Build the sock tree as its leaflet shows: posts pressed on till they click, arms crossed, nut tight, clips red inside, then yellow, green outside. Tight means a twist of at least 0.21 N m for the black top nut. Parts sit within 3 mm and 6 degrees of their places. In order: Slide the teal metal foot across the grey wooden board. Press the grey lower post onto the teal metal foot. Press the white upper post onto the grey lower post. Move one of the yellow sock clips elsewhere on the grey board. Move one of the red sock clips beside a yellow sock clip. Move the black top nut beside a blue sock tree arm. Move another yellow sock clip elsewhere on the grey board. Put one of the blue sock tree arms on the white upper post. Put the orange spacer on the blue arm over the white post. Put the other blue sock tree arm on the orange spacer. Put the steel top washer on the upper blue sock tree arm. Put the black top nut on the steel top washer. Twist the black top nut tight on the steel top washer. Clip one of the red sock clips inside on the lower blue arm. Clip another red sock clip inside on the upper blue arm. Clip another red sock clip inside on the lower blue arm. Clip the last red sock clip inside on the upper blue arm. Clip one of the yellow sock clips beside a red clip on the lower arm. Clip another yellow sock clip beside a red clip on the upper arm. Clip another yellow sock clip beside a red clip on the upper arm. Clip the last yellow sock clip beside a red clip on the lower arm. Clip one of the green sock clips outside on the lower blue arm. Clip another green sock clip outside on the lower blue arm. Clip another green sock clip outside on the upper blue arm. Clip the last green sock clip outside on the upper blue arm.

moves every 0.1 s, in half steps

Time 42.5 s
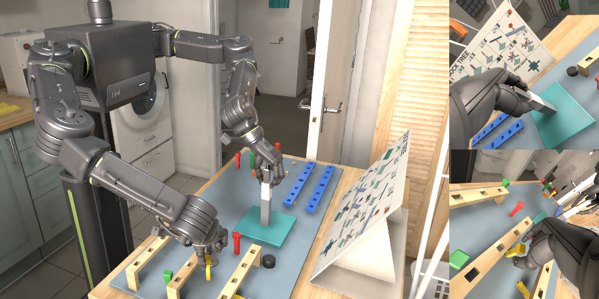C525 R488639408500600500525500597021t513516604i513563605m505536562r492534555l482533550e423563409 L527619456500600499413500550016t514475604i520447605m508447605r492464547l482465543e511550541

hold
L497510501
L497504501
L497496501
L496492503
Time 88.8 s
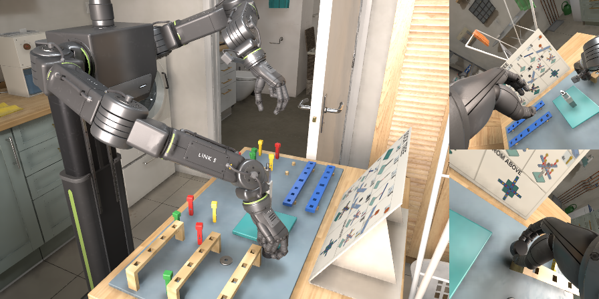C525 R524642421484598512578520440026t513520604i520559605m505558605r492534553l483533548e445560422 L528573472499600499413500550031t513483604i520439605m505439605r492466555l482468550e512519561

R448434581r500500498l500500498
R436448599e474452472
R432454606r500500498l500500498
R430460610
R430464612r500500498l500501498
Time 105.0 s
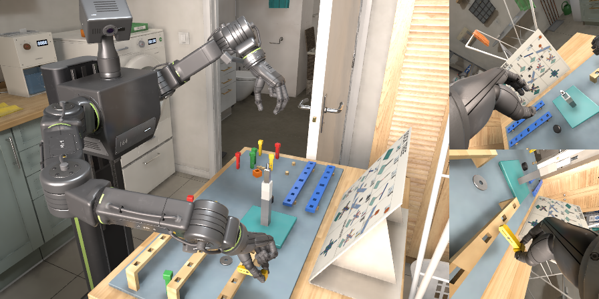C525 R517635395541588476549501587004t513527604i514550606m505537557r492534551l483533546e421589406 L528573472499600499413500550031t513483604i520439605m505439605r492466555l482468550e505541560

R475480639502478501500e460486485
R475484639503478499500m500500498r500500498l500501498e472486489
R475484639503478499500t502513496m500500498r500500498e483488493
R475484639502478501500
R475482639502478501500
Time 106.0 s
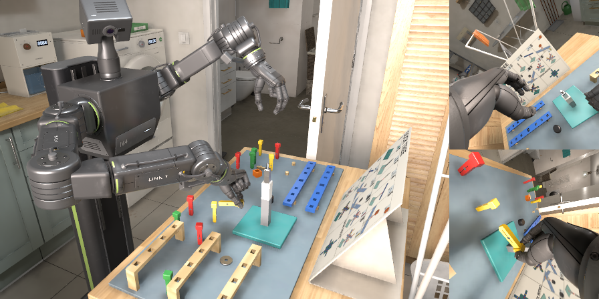C525 R508628451546588489521501598004t513527604i514550606m505538553r492534548l482535543e417584404 L528573472499600499413500550031t513483604i520439605m505439605r492466555l482468550e505542560

R477496636502478501500
R479512632502478501500
R486542620501478498500
R490568609501478498500
R492584601501478498500e558538532
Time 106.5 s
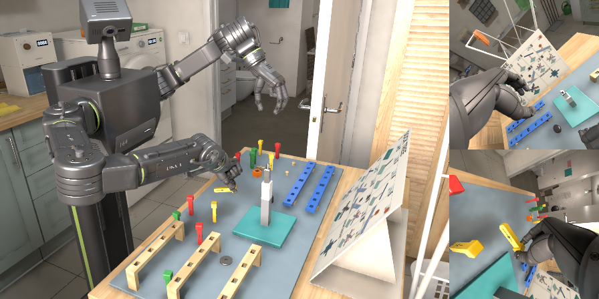C525 R505635476547588497506501600004t514527604i514551606m505538553r492535547l482535543e427585408 L528573472499600499413500550031t513483604i520439605m505439605r492466555l482468550e505542560

R493588595500480500500
R494576581500482500500
R493560565502486501500
R494536540
hold
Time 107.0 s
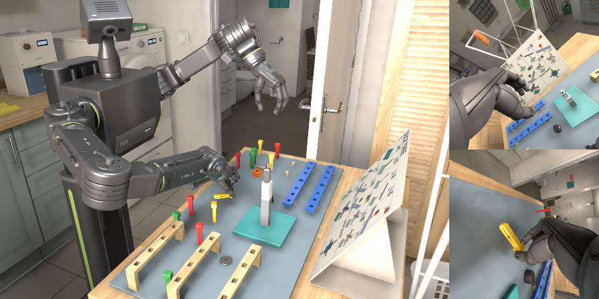C525 R505648490547588502495500600004t514527604i514551606m505538553r492535547l482535543e436592415 L528573473499600499413500550031t513483604i520439605m505439605r492466555l482468550e505541560

hold
hold
R499500502
hold
R499502502503500499500
R500508500506500501500
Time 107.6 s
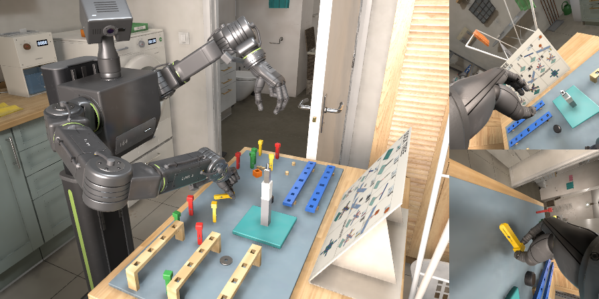C525 R505649490547588503495500600004t514527604i514551606m505538553r492535547l482535543e437593415 L528573472499600499413500550031t513483604i520439605m505439605r492466555l482468550e505542560

R503514499509500500500
R502520501
R499518502
R497512501
hold
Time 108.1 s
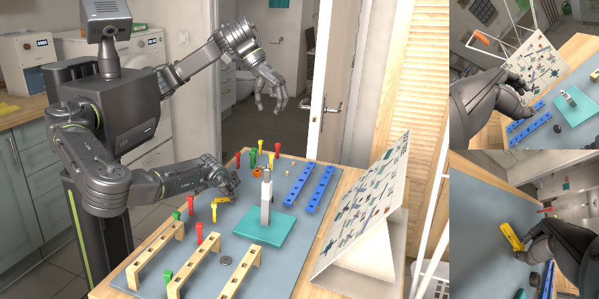C525 R505652490547588506495496600004t514527604i514551606m505538553r492535547l482535543e436596415 L528573472499600499413500550031t513483604i520439605m505439605r492466555l482468550e505542560

hold
hold
Rt501506498i500493498
R499496502t501500500i500499500
R499494502t500499500i500501500
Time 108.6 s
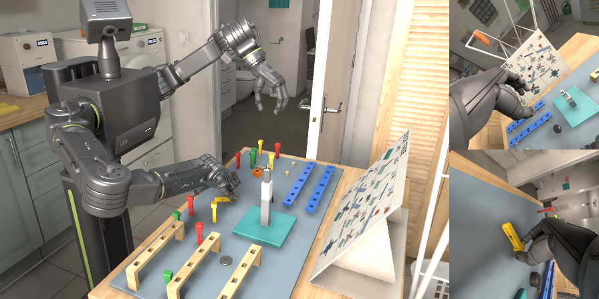C525 R505652490546588506495496600006t514526604i514552606m505538553r492535547l482535543e436596415 L528573472499600499413500550031t513483604i520439605m505439605r492466555l482468550e505542560

R497488501t500498500i500502500
R497472494501504503500t500498500i500502500
R494452483504508505500t500497500i500503500e485474485
R491438463511518509500t500496500i500505500m500499503r500500502l500498502e465468472
R487432442516528511500i499504499m500499506r500499503l500499502
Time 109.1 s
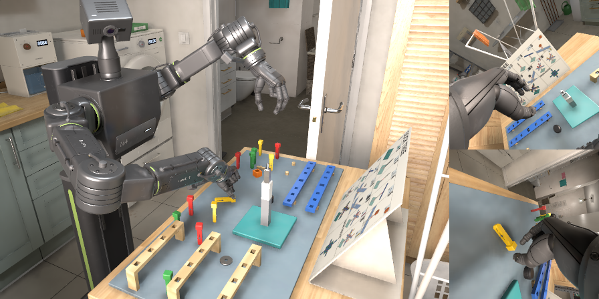C525 R504644486544590506501492600012t513522604i514556606m505537555r492535548l482534544e434593413 L528573473499600499413500550031t513483604i520439605m505439605r492466555l482468550e505542560

R483432428522536514500t499498500m500499506r500498504l500498504
R478432421523538515500m500500505r500499505l500500503
R473428416523540515500m500500502l500500502
R467426415522540514500m500500502r500500503l501499503
R461426414522540514500m500500502r500500502l501499503e406472468
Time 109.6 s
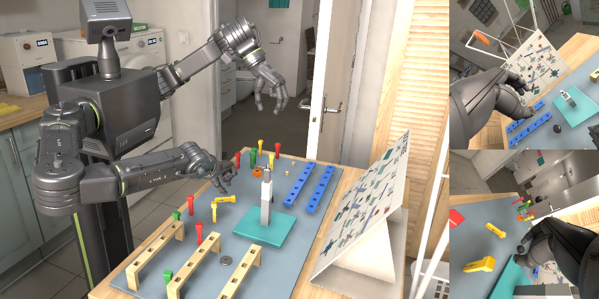C525 R499630470537592510530478593014t513521605i513558605m505536561r492534554l482533549e418587404 L528573472499600499413500550031t513483604i520439605m505439605r492466555l482468550e505542560

R455424413522540514500e403468473
R448422413522540514500
R441420412519542515500
R432420416519542515500
R426418420517542514500
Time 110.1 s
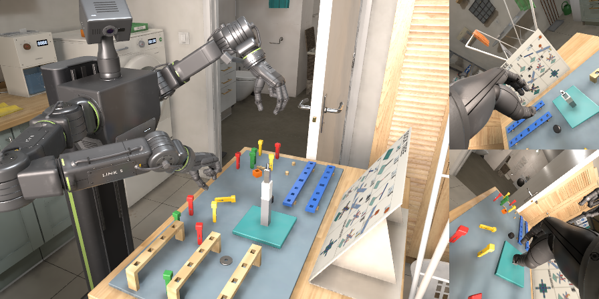C525 R489615453532594513555470578014t513521605i513558605m505536562r492534555l482533550e395581400 L528573472499600499413500550031t513483604i520439605m505439605r492466555l482468550e505542560

R418420425517542514500
R413420431515542515500
R403422439513542514500
R399422446510544515500
R395424458509544517500
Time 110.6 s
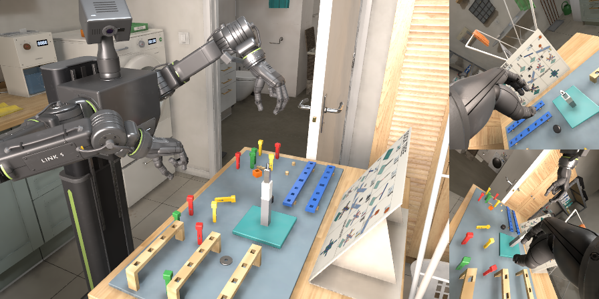C525 R470599439527595514579469554014t513521605i513558605m505536562r492534555l482533550e371579403 L528573472499600499413500550031t513483604i520439605m505439605r492466555l482468550e505542560

R393428466506544517500
R394434477505544519500
R395438487503544520500
R400446499500546521500
R404452508498544520500
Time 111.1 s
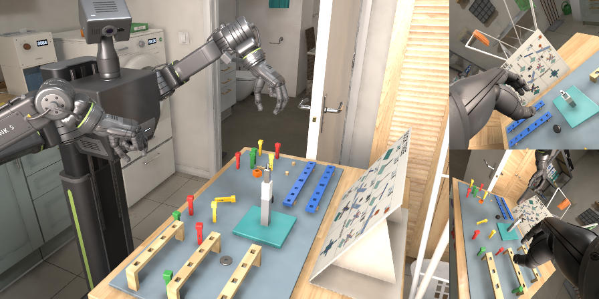C525 R447585433518598510596480522014t513521605i513558605m505536562r492534555l482533550e353581411 L528573472499600499413500550031t513483604i520439605m505439605r492466555l482468550e505542560

R416462515496542519500
R427468516497536517500
R435476519496534519500e473478519 Le500500500
R439480523496536519500e457450536
R447484525494536519500e449426547
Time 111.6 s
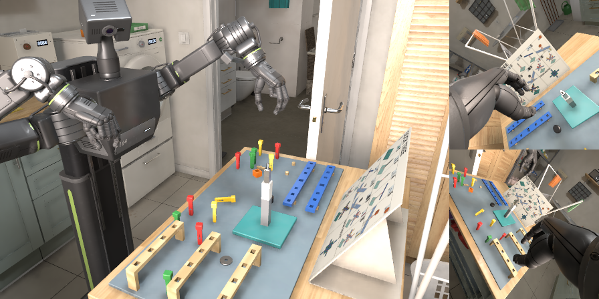C525 R433580436510599505600490498014t513521605i513558605m505536562r492534555l482533550e346580416 L528573472499600499413500550031t513483604i520439605m505439605r492466555l482468550e505542560

R480492523492534518500e484418525
R521500512493530517500e522418498
R565512498e549418482
R593518485499510506500e551402490
R596520485e551402499
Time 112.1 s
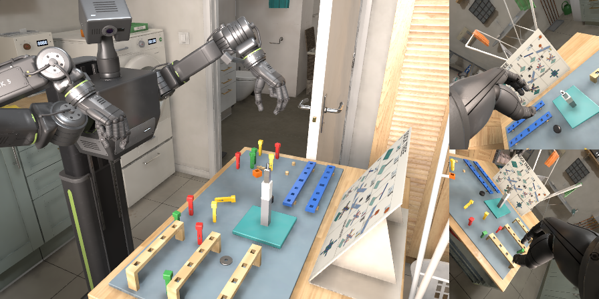C525 R439581436499600500598501479014t513520605i513558605m505536562r492534555l482533550e348562417 L528573472499600499413500550031t513483604i520439605m505439605r492466555l482468550e505542560

R582516489e546414503
R555510496499498497500e534448501
R529504498
hold
hold
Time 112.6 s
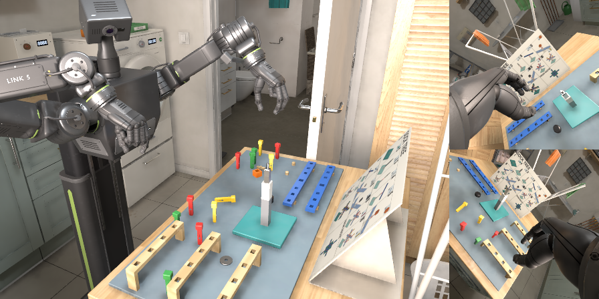C525 R448583435499600500598501479014t513520605i513558605m505536562r492534555l482533550e354551418 L528573472499600499413500550031t513483604i520439605m505439605r492466555l482468550e505542560

hold
hold
R498496503 L500498504
R498486503e500488500 L500488504e501492498
R498474503e500474500 L498474503e501478498
R499458502e502458501 L499458502e502462497
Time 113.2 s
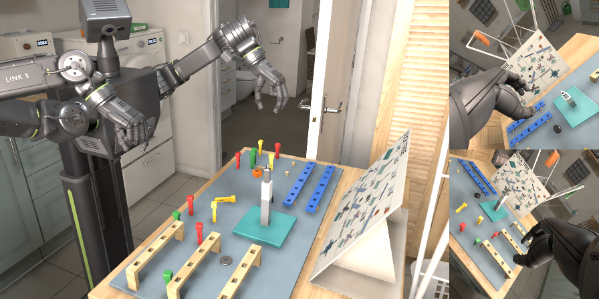C525 R448581435500600500598500479014t513520605i513558605m505536562r492534555l482533550e354549418 L528571472499600499413500550031t513483604i520439605m505439605r492466555l482468550e505540560

R498444503e502446501 L498444503e499450497
R498434503e501438503 L498434503e497444496
R498436503e501440503 L498436503e497444496
R498440503e502442501 L498440503e499446497
R501444503e503444499 L501444503e499448497
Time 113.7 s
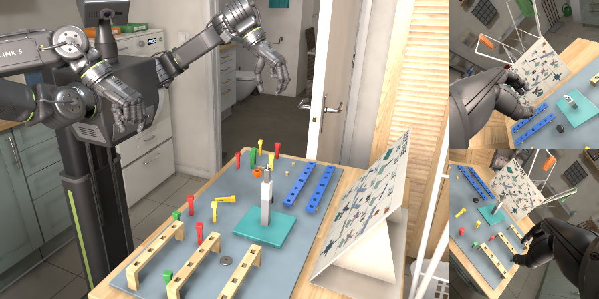C525 R448569435500600500598500479014t513520605i513558605m505536562r492534555l482533550e354538418 L528559472499600499413500550031t513483604i520439605m505439605r492466555l482468550e505529560

R501448503e503446499 L501448503e501448498
R499448502e501446498 L501448503e501448498
R498444503e500444500 L498444503e501446498
R498442503e500444500 L498444503e501446498
R498442503e502444501 L498444503e501446498
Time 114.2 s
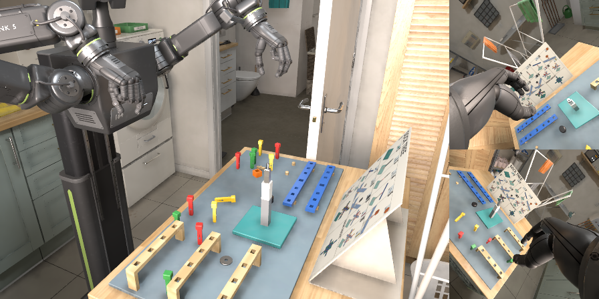C525 R448559435500600500598500479014t513520605i513558605m505536562r492534555l482533550e354527418 L528549472499600499413500550031t513483604i520439605m505439605r492466555l482468550e505518560

R498446503e501446498 L498446503e501448498
R498446503e501446498 L498446503e501446498
R498448503e501446498 L498448503e501446498
R500454504e502448497 L500454504e503448499
R500468504e502460497 L500466504e503462499
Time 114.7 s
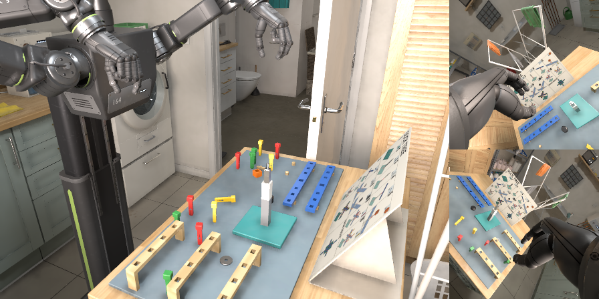C525 R448547435500600500598500479014t513520605i513558605m505536562r492534555l482533550e354516418 L528537472499600499413500550031t513483604i520439605m505439605r492466555l482468550e505507560

hold
hold
hold
L498498503
hold
hold
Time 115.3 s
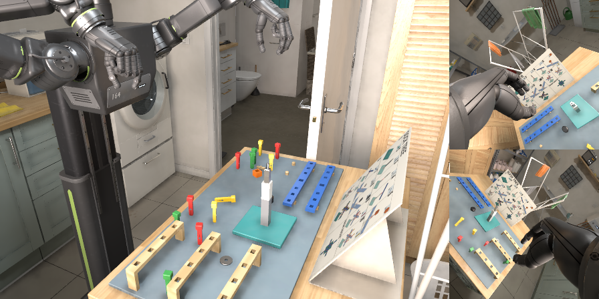C525 R448545435500600500598500479014t513520605i513558605m505536562r492534555l482533550e354513418 L528536472499600499413500550031t513483604i520439605m505439605r492466555l482468550e505504560

L507522513t500502500i500498500m500498500e499496511
L515550522t500505500i500494500m500495500e509510521
L526582535m500495500
L535606545
L538620551500498500500
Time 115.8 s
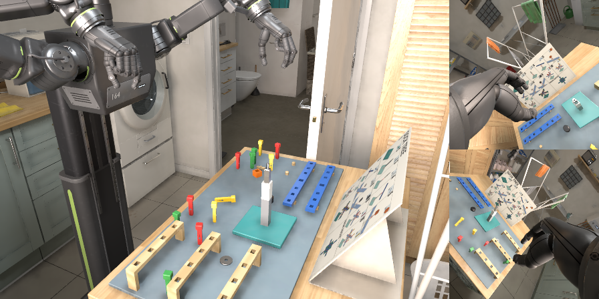C525 R448545435500600500598500479014t513520605i513558605m505536562r492534555l482533550e354513418 L532547476499600499413500550041t513487604i520433605m505434605r492466555l482468550e508508565

L540626552
L540628552e526556540
R496498503 L538628551500498500500
L538628551
L540628552500498500500
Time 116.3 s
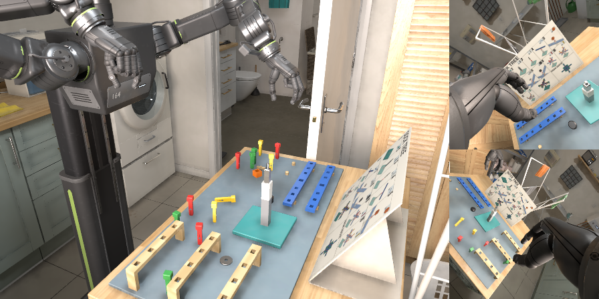C525 R448545435500600500598500479014t513520605i513558605m505536562r492534555l482533550e354514418 L540570485499600499413500549042t513488604i520433605m505434605r492466555l482468550e513520574

L540628552e516562529
L540630552500498500500e513560526
L539628554501498498500
L539628554
L540628552501498498500
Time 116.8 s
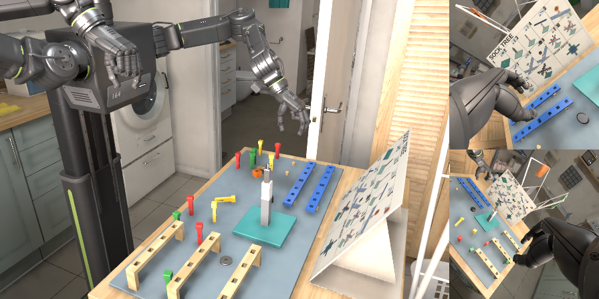C525 R448545435500600500598500479014t513520605i513558605m505536562r492534555l482533550e354513418 L548597495499600500412500548042t513488604i520433605m505434605r492466555l482468550e516533580

L540628552e505566512
L540628552500498500500e503564506
L538628551e501566503
L539626549e499568502
L537622548499498497500e497572496
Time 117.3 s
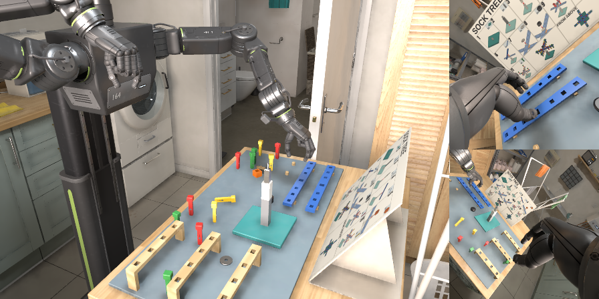C525 R448545435500600500598500479014t513520605i513558605m505536562r492534555l482533550e354514418 L557627507499600500412499547042t513488604i520433605m505434605r492466555l482468550e517547581

L534604542e497558489
L524582534e496548491
L516550520
hold
hold
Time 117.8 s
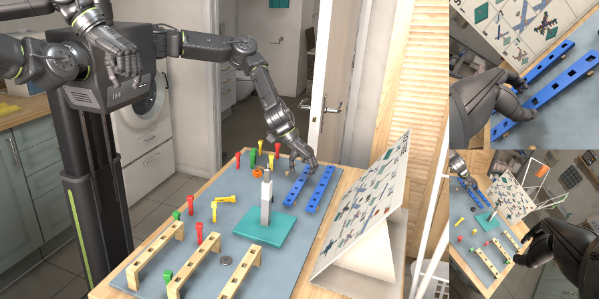C525 R448545435500600500598500479014t513520605i513558605m505536562r492534555l482533550e354513418 L563643513500600500411500546042t513488604i520433605m505434605r492466555l482468550e516556580

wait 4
L498498499
hold
hold
hold
L499516502
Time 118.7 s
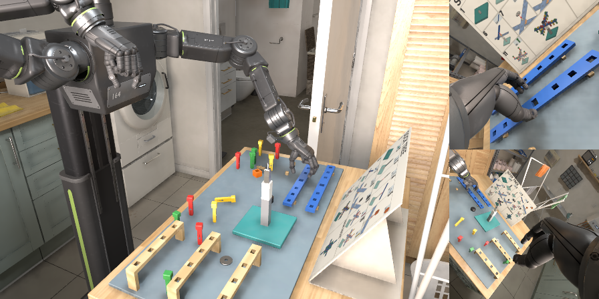C525 R448545435500600500598500479014t513520605i513558605m505536562r492534555l482533550e354513418 L563643512500600500411500546042t513488604i520433605m505434605r492466555l482468550e516556580

L498530503500498500500
L498540503
L499536502
L499526502500500500500
hold
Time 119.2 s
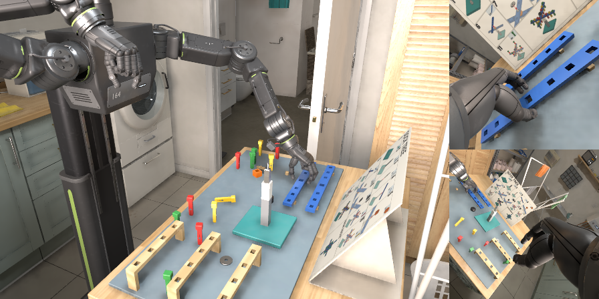C525 R448545435500600500598500479014t513520605i513558605m505536562r492534555l482533550e354513418 L563650512500600500411500546042t513488604i520433605m505434605r492466555l482468550e515561578

hold
hold
hold
L497500501t500494500i500505500m500505500
L499502502
Li500505500m500505500
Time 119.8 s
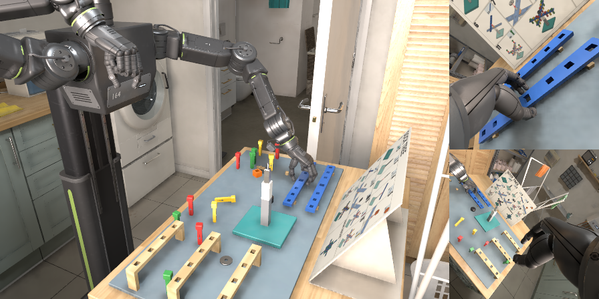C525 R448545435500600500598500479014t513520605i513558605m505536562r492534555l482533550e354513418 L563650513500600500411500546037t513485604i520436605m505436605r492466555l482468550e515561578

L499500502t500496500i499505500m500505500
Lt500496500i500504500m500505500
Lt500496500i500504500m500505500
Lt500499500i500504500m500502500
L497494501t500501500i500505500m500499500
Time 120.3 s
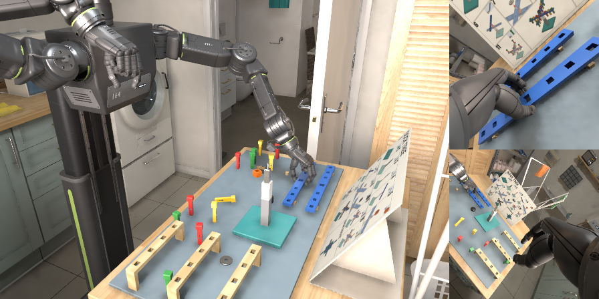C525 R448545435500600500598500479014t513520605i513558605m505536562r492534555l482533550e354513418 L563651513500600500411500546026t513481605i520442605m505442605r492466555l482468550e515561578

L495476497500504500500t500494499i499501500m500502499
L491454491500508500500t501487497i499503499m500505498r500500498l500500498
L482440474500520500500t502482495i499505498m500508497l501500498
L471436458500532500500t501485496r500500498e508450493
L461438446500542500500i499508498m499508498r500500498l501500498
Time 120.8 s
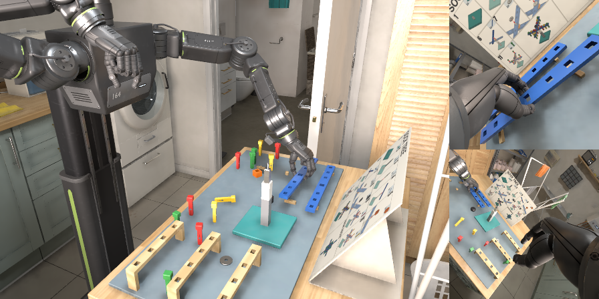C525 R448545435500600500598500479014t513520605i513558605m505536562r492534555l482533550e354513418 L560642509500600500416500554023t513478604i520442605m506442605r492466553l483467548e516556579

L458438440500546500500r500500498e507456483
L456440439500548500500r500500498l500500498e504460484
L456440439500548500500e504464481
L458440440500548500500r500500498l500500498e503466479
L458440440499548502500e504470477
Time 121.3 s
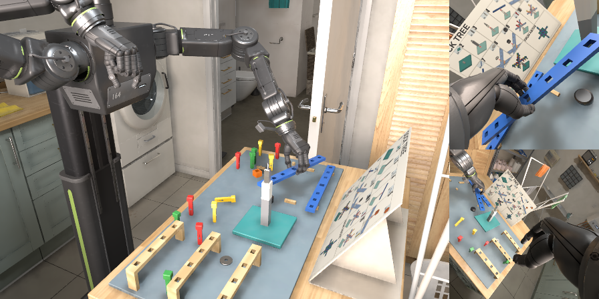C525 R448545435500600500598500479014t513520605i513558605m505536562r492534555l482533550e354514418 L552630496500600500438500579023t513479604i520443605m505443605r492466550l483467546e517547576

L457438437499548502500e500470470
L457438437499548502500m500508497r499499498l500499499
L457438437500548500500
L456440439500548500500
L456440439500548500500
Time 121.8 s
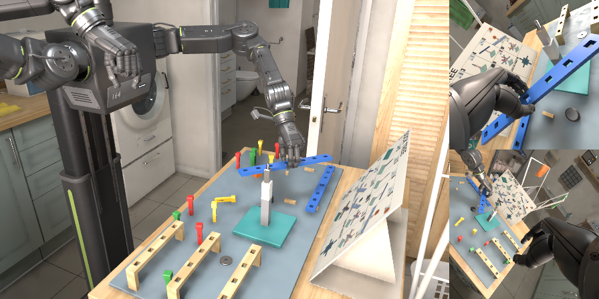C525 R448545435500600500598500479014t513520605i513558605m505536562r492534555l482533550e354513418 L545619484500600500465500594023t513479604i520443605m505443605r491465548l482466544e517542570

L456440439499548502500r500499499l500499499
L458440440499548502500
L457440442499548502500
L457442442498548499500
L458442440498548499500
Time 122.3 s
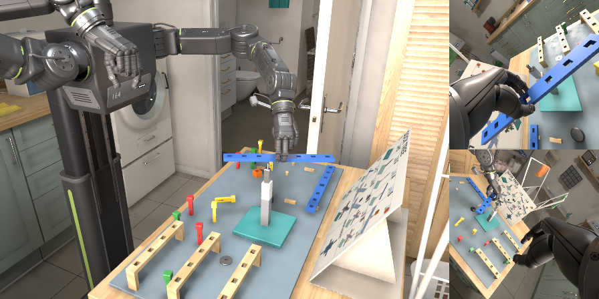C525 R448545435500600500598500479014t513520605i513558605m505536562r492534555l482533550e354513418 L535606470500600501501499600023t513479604i520443605m505443605r491464547l482465543e517544562

L458446440498548499500e489504434
L459450443500548500500e485502432
L462458449500548500500e483504428
L467472456500544500500e481510432
L477496471499538502500e482518446
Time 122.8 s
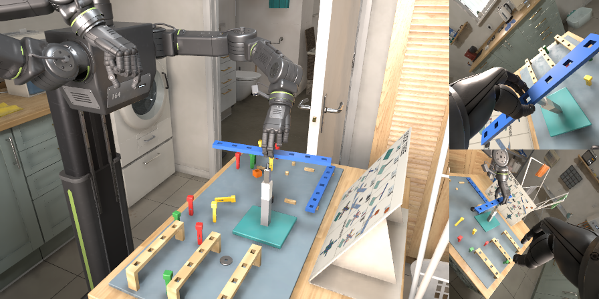C525 R448545435500600500598500479014t513520605i513558605m505536562r492534555l482533550e354513418 L528597458500600501535499594023t513479604i520443605m505443605r491464547l482465543e514545549

L487516486497530501500
L495520497t499486496i500507498l500499500
hold
hold
L498500503501502498500
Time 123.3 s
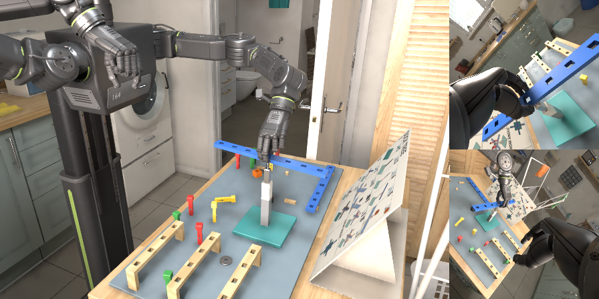C525 R448545435500600500598500479014t513520605i513558605m505536562r492534555l482533550e354514418 L526599456500600500547500588023t512479604i520443605m505443605r491464547l481465543e513548544

hold
hold
Lt502485496
L500498504498498499500
L500498504495496497500
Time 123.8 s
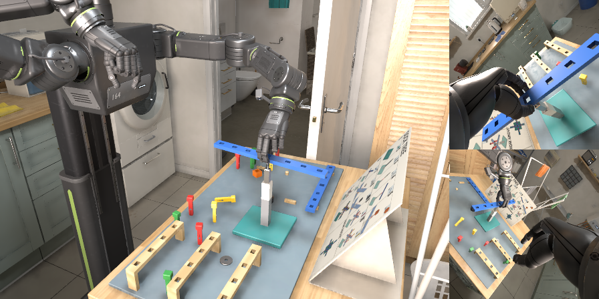C525 R448545435500600500598500479014t513520605i513558605m505536562r492534555l482533550e354514418 L526599456500600500548500588023t512479604i520443605m505443605r491464547l481465543e513548544

L499498506494494494500
L499498506494494494500
L500504504494494494500
L500514504
L498524503
